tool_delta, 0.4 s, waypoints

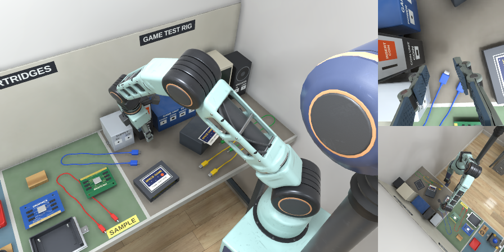R -146 840 744, 11 96 26, 64 13 -75, 48. Base. Camera 965, 2 73 68, 100 -3 0

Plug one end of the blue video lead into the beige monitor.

R445476494488517554480 B500500500
